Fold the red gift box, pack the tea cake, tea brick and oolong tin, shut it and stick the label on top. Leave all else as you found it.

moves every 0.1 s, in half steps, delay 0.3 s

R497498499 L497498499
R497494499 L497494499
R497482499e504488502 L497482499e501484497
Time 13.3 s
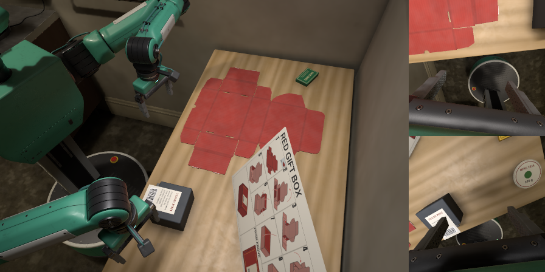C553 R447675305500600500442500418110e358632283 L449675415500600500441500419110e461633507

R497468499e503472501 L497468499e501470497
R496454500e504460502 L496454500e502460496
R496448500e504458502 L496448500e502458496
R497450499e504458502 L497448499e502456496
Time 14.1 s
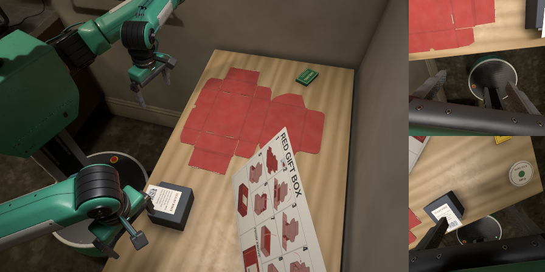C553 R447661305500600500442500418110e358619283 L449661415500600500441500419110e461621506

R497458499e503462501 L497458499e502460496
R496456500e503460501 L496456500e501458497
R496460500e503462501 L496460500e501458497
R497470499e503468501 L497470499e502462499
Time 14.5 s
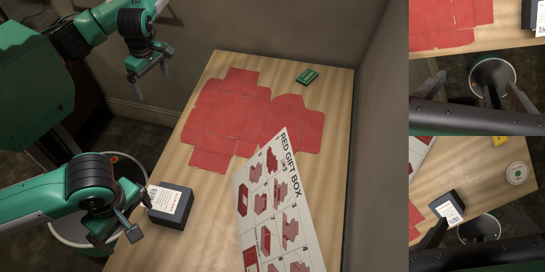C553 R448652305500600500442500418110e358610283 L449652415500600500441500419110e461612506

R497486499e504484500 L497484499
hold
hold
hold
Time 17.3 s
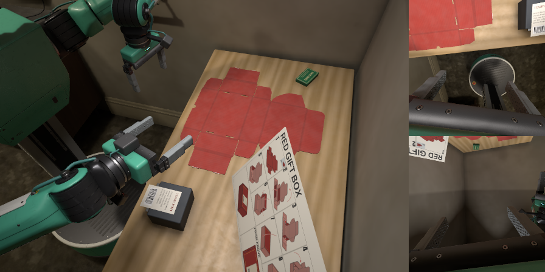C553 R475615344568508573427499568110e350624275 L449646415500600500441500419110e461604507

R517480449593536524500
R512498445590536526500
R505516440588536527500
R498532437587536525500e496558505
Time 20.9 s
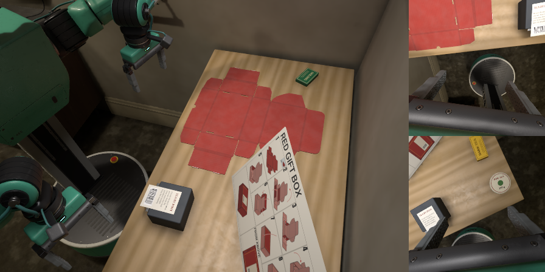C553 R426655297524596482442500419110e337640269 L449646415500600500441500419110e461604507

B502499504
B506498514
B511496527
B517495540
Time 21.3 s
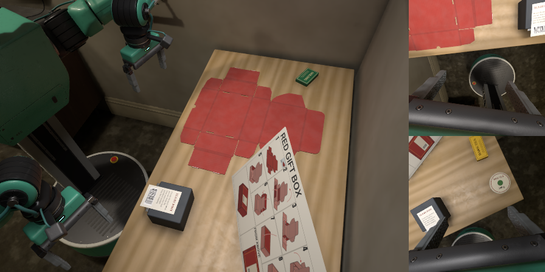C553 R427655298524595483443500418110e338640269 L449646416500600500442500419110e461604507

R500500500 B522494552
B526493562
B528491569
B530491573
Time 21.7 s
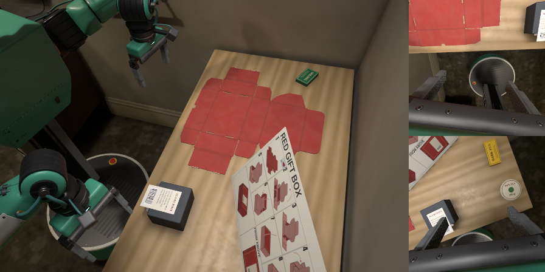C553 R445655304526595485452500412110e360640266 L453646424500600500451500413110e455604516

B532491575
B532491575
B529492571
B527493565
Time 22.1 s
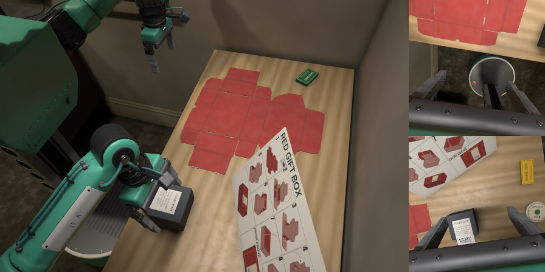C553 R476655323528595491472500404110e401640267 L458646441500600500471500404110e441604532

B524493556
B519494545
B513496533
B507497520
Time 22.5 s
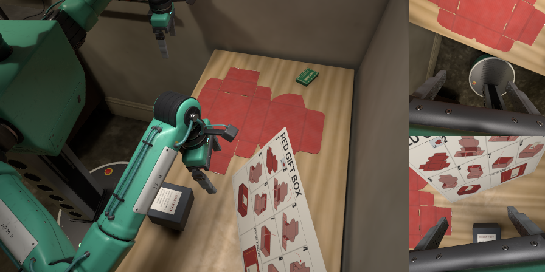C553 R500655345529596497491499400110e438640275 L460646458500600500490500400110e425604543

hold
hold
hold
hold
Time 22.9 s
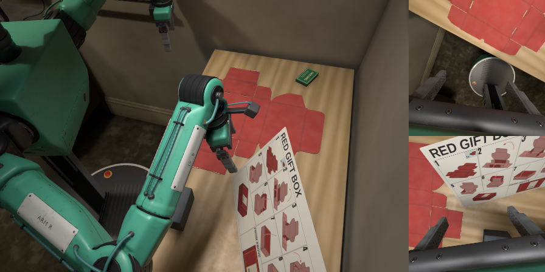C553 R507655354530596499498499400110e450640280 L460646464500600500497500400110e419604547

hold
hold
hold
R504530544498482504496e518490524 L501530502500526500488
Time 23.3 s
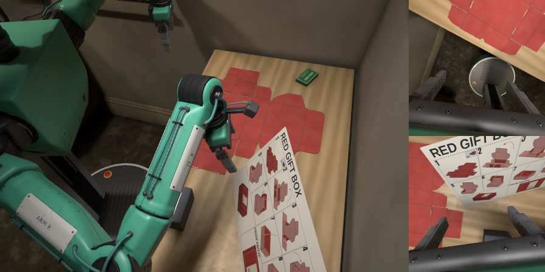C553 R507655354530596499498500400110e450640280 L460646464500600500497500400110e419604546

R514562590495466508492e535494551 L507562507500550500476
R519576613492456510500 L510576512500562500500
R519576613492450510495 L509574511500564500486
R516576611492448510500 L507572507500564500500
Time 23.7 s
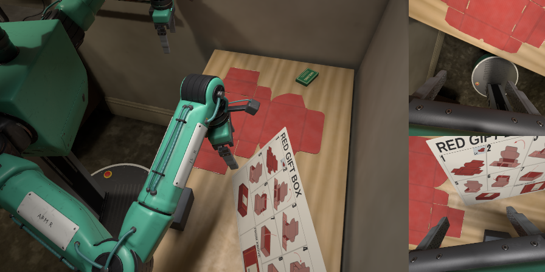C553 R509662363527596501510498401102e453639285 L461653464500600500478500402087e419607547

R514576605494448509495 L506570506499564498488
R514576605494448509500 L507572507501564497500e500524504
R517578605492448510496 L507576507502566499487
R517580605492448510500 L510578508500566500500
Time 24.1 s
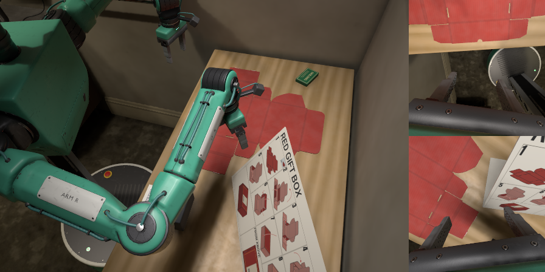C553 R513678387519598503546494411092e461645304 L463669466499600500435499424061e419615549

R516582604495448510495 L510580508500564500488
R515582599495448510500e508518618 L509580506499564498500
R516584596494450509497e500516628 L508582505499566498487
R517590591494456506500e490524634 L507586507502566499500
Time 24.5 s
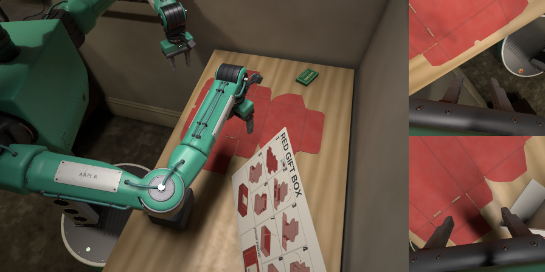C553 R516696410509600502577494436083e465650327 L465687468499600500407499463036e420621549

R514590579496464505500e481526628 L508588509502564499491
R507558545497480502500 L507596507499556498500
R500518514500492500500 L506598506499546498500e517528489
R499498498 L503562501502528499500
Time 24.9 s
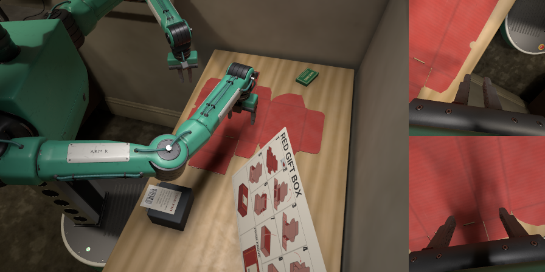C553 R520716429502600499593498464080e463654354 L467706470499600501401499511014e422628548

L500518496
hold
L498496501499500498500
hold
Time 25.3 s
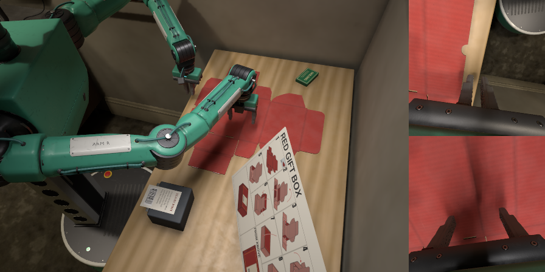C553 R520718431502600499594498467080e462655357 L468720471500600501406499533014e425631546

hold
L498498497
hold
L496496498
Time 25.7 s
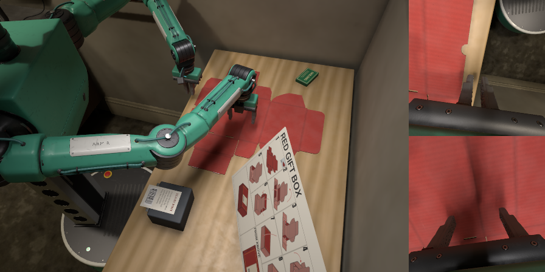C553 R520718431502600499594498467080e462655357 L468719471500600500406500533014e425631547

L496496498
L498496497
hold
hold
